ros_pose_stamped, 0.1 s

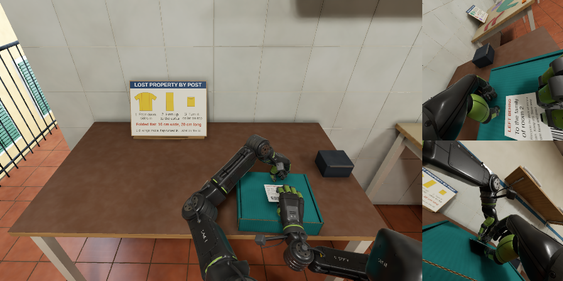R 464 199 916, 78 26 -57, 55 14 82, 24, tips 15 27 124, 21 66 125, 4 66 125, -13 66 121, -27 69 109. L 586 219 890, 2 -5 -100, -75 66 -4, 18, tips 14 -30 124, 21 -63 125, 4 -63 125, -13 -64 122, -28 -66 109. Base. Camera -127 211 1572, 74 31 -60, 39 -92 -1
right_pose: {position: {x: 0.4644, y: 0.1988, z: 0.9165}, orientation: {x: 0.533, y: 0.707, z: 0.384, w: 0.262}}
right_gripper: {position: 0.0237}
right_thumb: {thumb_x: 0.0154, thumb_y: 0.0274, thumb_z: 0.1243}
right_index: {index_x: 0.0213, index_y: 0.0663, index_z: 0.1250}
right_middle: {middle_x: 0.0043, middle_y: 0.0660, middle_z: 0.1255}
right_ring: {ring_x: -0.0129, ring_y: 0.0662, ring_z: 0.1212}
right_little: {little_x: -0.0274, little_y: 0.0689, little_z: 0.1092}
left_pose: {position: {x: 0.5864, y: 0.2190, z: 0.8898}, orientation: {x: 0.410, y: -0.912, z: 0.025, w: 0.002}}
left_gripper: {position: 0.0182}
left_thumb: {thumb_x: 0.0145, thumb_y: -0.0303, thumb_z: 0.1238}
left_index: {index_x: 0.0209, index_y: -0.0634, index_z: 0.1254}
left_middle: {middle_x: 0.0038, middle_y: -0.0635, middle_z: 0.1255}
left_ring: {ring_x: -0.0126, ring_y: -0.0635, ring_z: 0.1217}
left_little: {little_x: -0.0276, little_y: -0.0659, little_z: 0.1094}
base: {forward: 0.0000, left: 0.0000, turn_left: 0.000}

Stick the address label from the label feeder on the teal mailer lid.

right_pose: {position: {x: 0.4652, y: 0.1989, z: 0.9154}, orientation: {x: 0.533, y: 0.707, z: 0.383, w: 0.261}}
right_gripper: {position: 0.0241}
right_thumb: {thumb_x: 0.0152, thumb_y: 0.0266, thumb_z: 0.1249}
right_index: {index_x: 0.0213, index_y: 0.0664, index_z: 0.1250}
right_middle: {middle_x: 0.0043, middle_y: 0.0657, middle_z: 0.1248}
right_ring: {ring_x: -0.0130, ring_y: 0.0663, ring_z: 0.1211}
right_little: {little_x: -0.0271, little_y: 0.0689, little_z: 0.1091}
left_pose: {position: {x: 0.5873, y: 0.2190, z: 0.8837}, orientation: {x: 0.410, y: -0.912, z: 0.025, w: 0.001}}
left_gripper: {position: 0.0167}
left_thumb: {thumb_x: 0.0115, thumb_y: -0.0322, thumb_z: 0.1238}
left_index: {index_x: 0.0209, index_y: -0.0633, index_z: 0.1256}
left_middle: {middle_x: 0.0039, middle_y: -0.0637, middle_z: 0.1254}
left_ring: {ring_x: -0.0126, ring_y: -0.0636, ring_z: 0.1217}
left_little: {little_x: -0.0275, little_y: -0.0651, little_z: 0.1093}
base: {forward: -0.0002, left: 0.0000, turn_left: 0.000}
